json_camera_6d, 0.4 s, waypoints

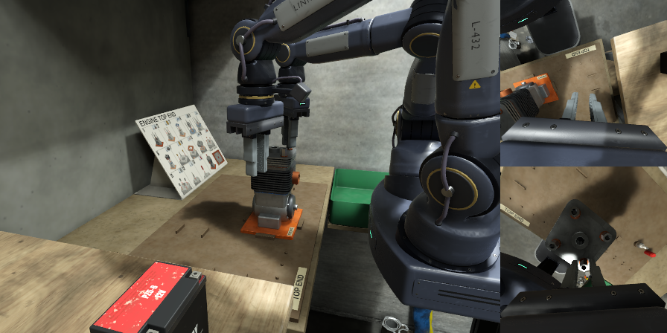R 104 -67 856, 0 95 31, -41 -28 87, 21. L 12 2 608, 1 95 31, -63 25 -74, 21. Base. Camera 1242, -1 -95 -31
{"right": {"position": [0.104, -0.067, 0.856], "rotation": [-0.914, 0.127, -0.386, -0.406, -0.280, 0.870], "gripper": 0.021}, "left": {"position": [0.012, 0.002, 0.608], "rotation": [0.778, 0.188, -0.600, -0.628, 0.246, -0.738], "gripper": 0.021}, "base": [0.000, 0.000, 0.000]}

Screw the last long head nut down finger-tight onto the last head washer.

{"right": {"position": [0.105, -0.067, 0.857], "rotation": [-0.683, 0.227, -0.695, -0.731, -0.204, 0.652], "gripper": 0.021}, "left": {"position": [0.012, 0.002, 0.607], "rotation": [0.778, 0.188, -0.600, -0.628, 0.245, -0.738], "gripper": 0.021}, "base": [0.000, 0.000, 0.000]}
